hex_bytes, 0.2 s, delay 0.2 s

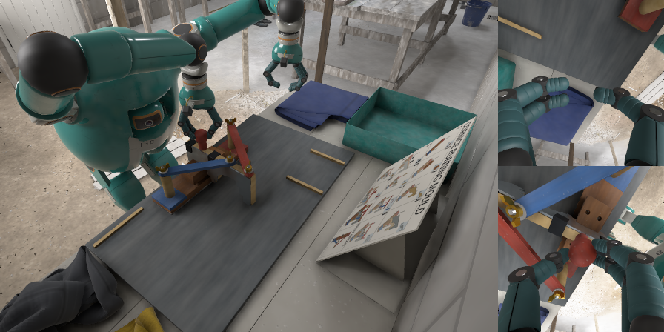R -140 510 696, -2 100 0, -99 -2 15, 25, tips 0 -21 144, 12 21 146, -12 21 146. L 104 482 889, -1 100 -1, -96 -1 28, 28, tips 0 24 129, 12 -22 131, -12 -22 131. Base. Camera 686, -1 67 74, 100 2 0

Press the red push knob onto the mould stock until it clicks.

80080383D800800800EBE800800800800800800800800800800800800800800800C56800800800800800800800800800800800800
